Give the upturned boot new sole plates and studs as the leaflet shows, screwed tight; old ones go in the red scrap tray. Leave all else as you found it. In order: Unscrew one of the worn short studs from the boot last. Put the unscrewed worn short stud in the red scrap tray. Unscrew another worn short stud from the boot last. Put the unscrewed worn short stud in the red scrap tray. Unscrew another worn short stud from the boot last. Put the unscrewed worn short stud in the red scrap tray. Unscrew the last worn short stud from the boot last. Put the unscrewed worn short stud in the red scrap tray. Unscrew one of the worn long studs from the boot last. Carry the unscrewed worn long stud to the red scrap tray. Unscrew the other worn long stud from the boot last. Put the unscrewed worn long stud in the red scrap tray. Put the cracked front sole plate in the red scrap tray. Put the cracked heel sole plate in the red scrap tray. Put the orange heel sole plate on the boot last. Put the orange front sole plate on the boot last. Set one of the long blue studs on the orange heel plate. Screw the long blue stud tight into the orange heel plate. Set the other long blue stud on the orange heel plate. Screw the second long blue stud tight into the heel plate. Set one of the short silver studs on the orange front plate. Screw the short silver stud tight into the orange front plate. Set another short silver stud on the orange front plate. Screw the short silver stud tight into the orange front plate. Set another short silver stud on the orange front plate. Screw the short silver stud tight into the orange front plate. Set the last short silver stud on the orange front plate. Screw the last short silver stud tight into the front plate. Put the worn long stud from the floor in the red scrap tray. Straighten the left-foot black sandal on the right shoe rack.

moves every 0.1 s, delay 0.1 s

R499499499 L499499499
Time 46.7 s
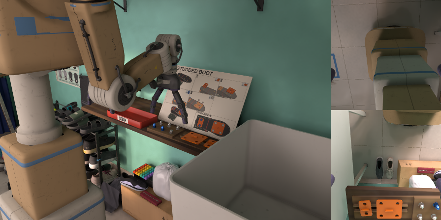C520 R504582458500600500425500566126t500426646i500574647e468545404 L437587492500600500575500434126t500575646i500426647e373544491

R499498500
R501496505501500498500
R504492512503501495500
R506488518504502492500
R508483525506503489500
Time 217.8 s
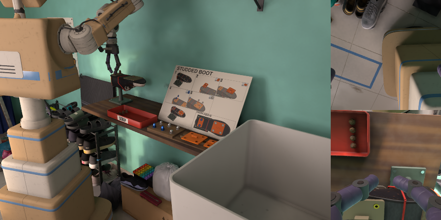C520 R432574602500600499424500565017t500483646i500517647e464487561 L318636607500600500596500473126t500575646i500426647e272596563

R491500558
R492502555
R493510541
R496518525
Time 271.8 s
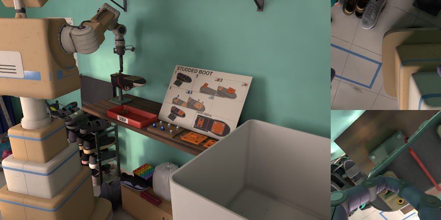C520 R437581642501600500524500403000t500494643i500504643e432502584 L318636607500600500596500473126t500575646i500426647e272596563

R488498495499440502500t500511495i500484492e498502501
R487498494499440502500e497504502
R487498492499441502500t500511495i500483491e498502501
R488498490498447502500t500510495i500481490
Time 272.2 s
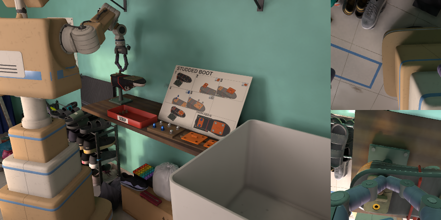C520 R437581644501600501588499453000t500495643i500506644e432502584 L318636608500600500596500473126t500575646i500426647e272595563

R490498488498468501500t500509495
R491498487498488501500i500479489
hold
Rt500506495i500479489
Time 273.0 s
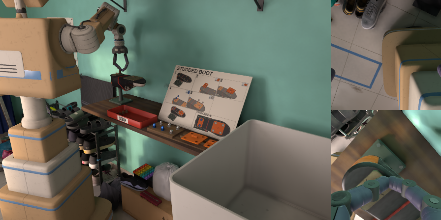C520 R436581644501600501600499502000t500497643i500508644e431502584 L318636607500600500596500473126t500575646i500426647e271595562

Rt500482503i500514503
Rt500480505i500510502
Rt500481506i500504501
R494501492t500480507i500501500
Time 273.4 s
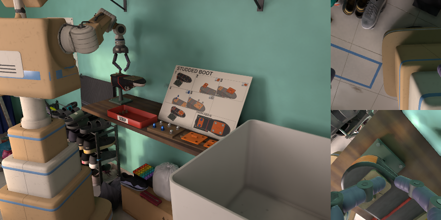C520 R437581645501600501600499502012t500491641i500520647e427508586 L318636607500600500596500473126t500575646i500426647e272595563

R492498490t500479508i500499500
R492495489499502501500t500479507
R497490493500507501500t500500501e504492498
R500491495500515500500t500508498i500499500e504490497
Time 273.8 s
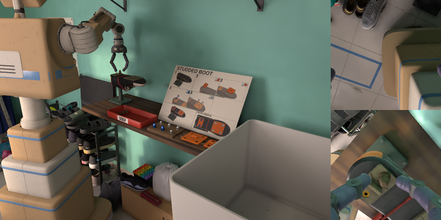C520 R435580643500600500600500502031t500473648i500520647e428507585 L317636607500600500596500473126t500575646i500426647e272596563

R500494496500530500500t500510498e499495498
R499497497500544500500t500507498i500498500e498500500
R499498497500550500500e499502501
R500499497500552500500e498503501
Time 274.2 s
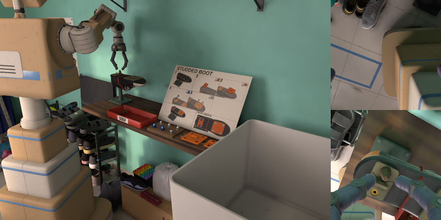C520 R434578642500600500592500462023t500480647i500519647e429504584 L318636607500600500596500473126t500575646i500426647e272596563

R500499497500551500500e500502501
R500499496500552500500e502500500
R500498496500551500500e502500500
R500499497500551500500e499503501
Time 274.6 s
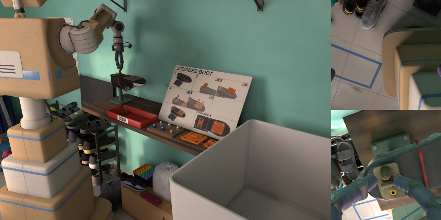C520 R434577641500600500541500409020t500481646i500518647e430503584 L318636607500600500596500473126t500575646i500426647e272595563

R499499497500552500500e499503501
R499499497500551500500e500500500
R500499497500551500500e500500500
R500499496500551500500e500500500
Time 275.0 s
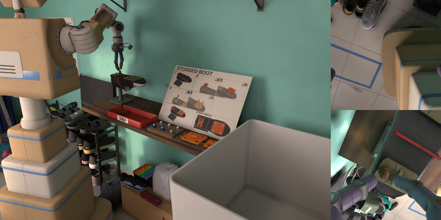C520 R434577641500600500476500403020t500481646i500518647e430503584 L318636607500600500596500473126t500575646i500426647e272596563

R500499496500551500500e499503501
R500499497500551500500e498503501
R499499497500552500500e498502501
R499499496500551500500e498502501
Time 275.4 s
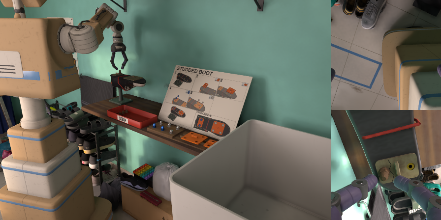C520 R434577641500600500416500446020t500481646i500518647e430503584 L318636607500600500596500473126t500575646i500426647e272596563

R500499496500552500500e500500500
R500499497500551500500e499500500
R500499497500550500500e498500500
R500499497500546500500
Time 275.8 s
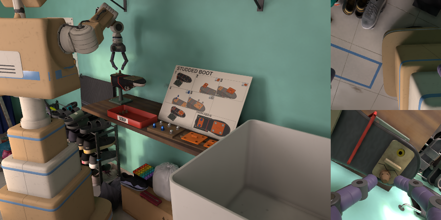C520 R434577640500600500402500518020t500481646i500518647e431502584 L318636607500600500596500473126t500575646i500426647e272595563

R500499497500529500500e499503501
hold
R500499497500501500500
hold
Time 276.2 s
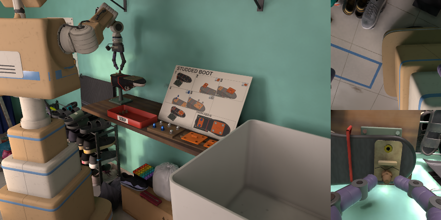C520 R433577640500600500424501565020t500481646i500518647e431502584 L318636607500600500596500473126t500575646i500426647e272596563

R500500498t500502499i500497499
R501506501501500500500t500501500i500499500
R502511502t500501500
R502512501
R501509499
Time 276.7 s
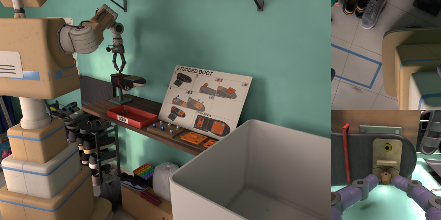C520 R434580641500600500424500566018t500482646i500517647e431504585 L318636607500600500596500473126t500575646i500426647e272596563

R500505498
hold
hold
Rt500505500i500494500
hold
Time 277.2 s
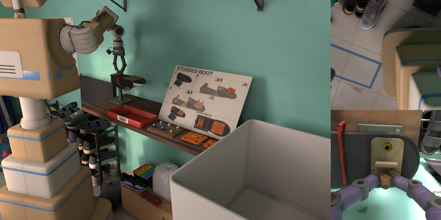C520 R434583642500600500424500565018t500482646i500517647e431506585 L318636607500600500596500473126t500575646i500426647e272596563

Rt500505500i500494500
Rt500501500i500498499
Rt500509496i500485493
Rt500518491i500474486
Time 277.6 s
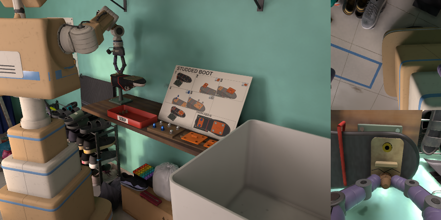C520 R434583642500600500424500565011t500486647i500513647e431506585 L318636607500600500596500473126t500575646i500426647e272596563

R500499498500497501500t500522488i500468481
R500499497500482501500
R500498497500468500500
R500498497500461500500
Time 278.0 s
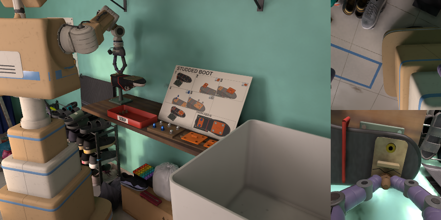C520 R434583642500600500418500557008t500488645i500512646e432505585 L318636607500600500596500473126t500575646i500426647e272596563

R500498498500463500500e500499500
R500498497500477500500
hold
hold
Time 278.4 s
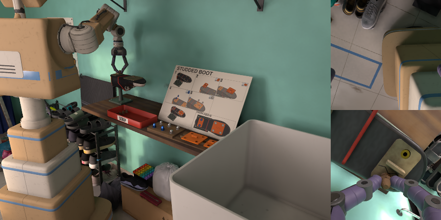C520 R434583642500600500401500512007t500488645i500512646e432503584 L318636607500600500596500473126t500575646i500426647e272596563

Rt500520490i500470483
Rt500510496i500485494
R500498498501501500500t500499500i500500501
R500498498501504500500t500498500i500502500
R500498498500511500500t500498500i500502500
R500497498500529500500i500501499
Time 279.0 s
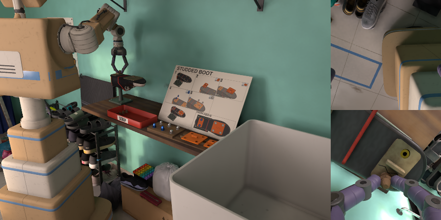C520 R434583642500600500401500513011t500486646i500513647e433503584 L318636607500600500596500473126t500575646i500426647e272596563

R500496498500547500500
R500495497500556500500e493508503
R500496497500556500500e496502501
R500497497500558500500e496500500
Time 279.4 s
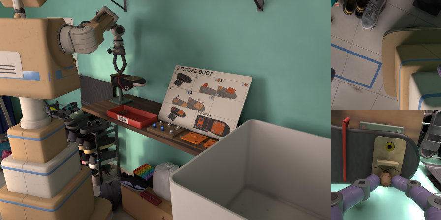C520 R434582642500600500426500567014t500484646i500515646e430506585 L318636607500600500596500473126t500575646i500426647e272596563

R500498497500558500500i500501500e497502501
R500499497500557500500t500499500i500502500e498503501
R500499498500559500500e497504502
R500499498500559500500e496506503
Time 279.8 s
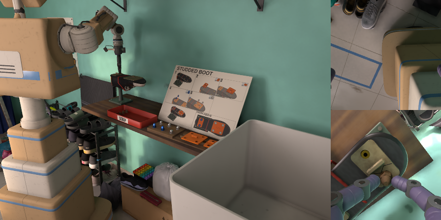C520 R434581642500600500501500600014t500484646i500515646e430506585 L318636607500600500596500473126t500575646i500426647e272596563

R500499498500555500500
R500500497500534500500
hold
hold
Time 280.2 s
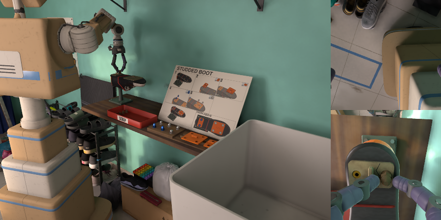C520 R434581642500600500567500574016t500484646i500516646e427509586 L318636607500600500596500473126t500575646i500426647e272596563

hold
Rt500504500i500496500
hold
Ri500496500
R500499497501499500500t500504500i500495500
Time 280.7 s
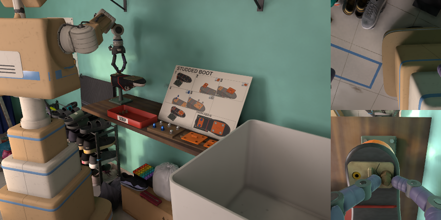C520 R434581642500600500568500573011t500487646i500514646e427509586 L318636607500600500596500473126t500575646i500426647e272596563

R500499497501497500500t500502499i500495498
R501499497500492500500t500508496i500487494
R500499498500473500500t500514493i500479489
R500499498500454500500t500515493i500478489e510487496
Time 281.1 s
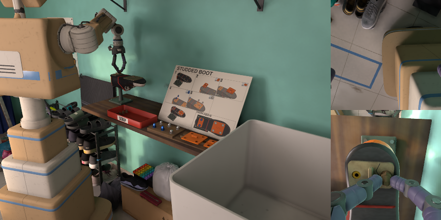C520 R434581642500600500566500575008t500488646i500513647e428509586 L318636607500600500596500473126t500575646i500426647e272596563

R500498497500444500500
R500498497500442500500
R500499497500444500500e503498499
R500499497500443501500e500503501
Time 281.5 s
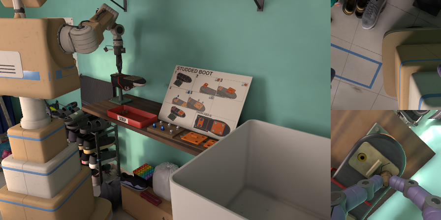C520 R434581642501600500494500600006t500489645i500511646e432502584 L318636607500600500596500473126t500575646i500426647e272595563

R500498498500442501500e499503501
R500499498500442500500e498502501
R500499498500442500500e498502501
R500499498500443500500e498502501
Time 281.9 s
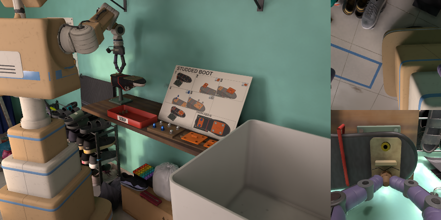C520 R434581642500600500421500562006t500489645i500511646e432502584 L318636607500600500596500473126t500575646i500426647e272596563

R500499497500444500500e497505502
R500499497500444500500e498502501
R500499498500443500500e498502501
R500498497500442500500e498502501
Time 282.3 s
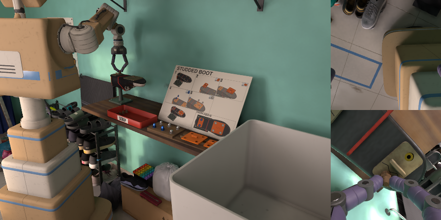C520 R434581642500600500400500494006t500489645i500511646e432502584 L318636607500600500596500473126t500575646i500426647e272596563

R499499497501442500500e498503501
R499499498501442500500e498503501
R500499497500443500500e498502501
R500499497500443500500e496504502
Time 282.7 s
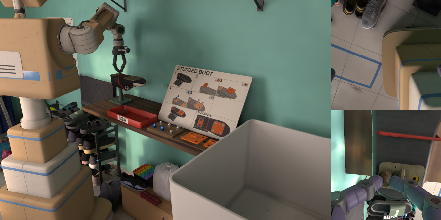C520 R434581642500600500448500414006t500489645i500511646e432502584 L318636607500600500596500473126t500575646i500426647e272596563

R500499497500443500500e497502501
R500499497500442500500e497502501
R500499497500444500500e497502501
R499499498500443500500e498502501
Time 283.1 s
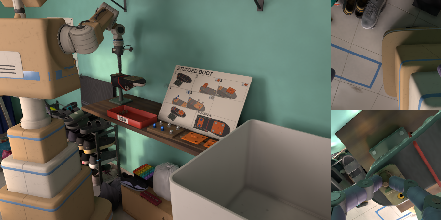C520 R434581642500600499530499405006t500488645i500510645e432502584 L318636607500600500596500473126t500575646i500426647e272596563

R500499497500441500500e498503501
R500499497500443500500e497502501
R500499497500442500500e499502501
R500499497500446500500
